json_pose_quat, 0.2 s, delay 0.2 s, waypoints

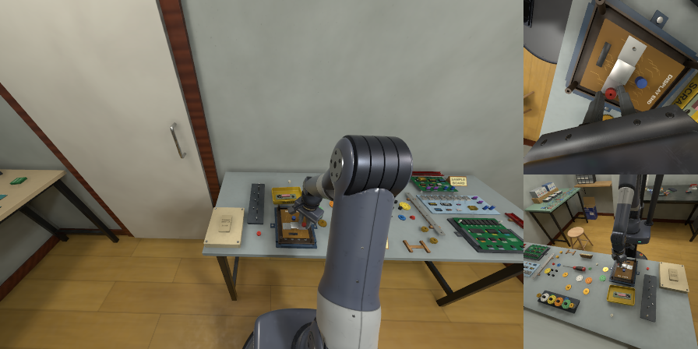R 476 -25 852, 0 0 -100, 73 68 0, 27. Base. Camera 26 155 1505, 77 1 -64, 2 -100 0
{"arm": {"position": [0.476, -0.025, 0.852], "rotation": [0.002, 0.397, 0.918, 0.001], "gripper": 0.027}, "base": [0.000, 0.000, 0.000]}

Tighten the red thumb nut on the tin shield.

{"arm": {"position": [0.476, -0.025, 0.853], "rotation": [0.002, 0.312, 0.950, -0.002], "gripper": 0.014}, "base": [0.000, 0.000, 0.001]}
